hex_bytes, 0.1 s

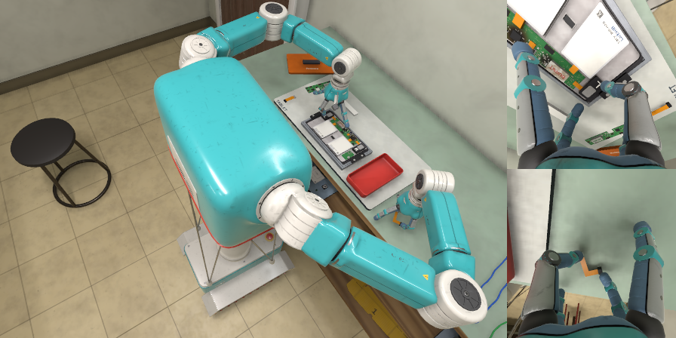R 486 866 364, 6 100 0, 6 0 -100, 39, tips 0 -25 122, 77 0 121, 0 27 123, -76 0 122. L 306 825 763, 1 100 0, -85 1 -52, 39, tips 0 27 123, 92 0 112, 0 -26 123, -93 0 111. Base. Camera 889, 2 85 52, 100 -3 0

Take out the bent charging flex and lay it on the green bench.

80280080B800800800CEC800800800800800800800800800800800800800800800800800800AEB8008008007F480080B800800800800800800800800800
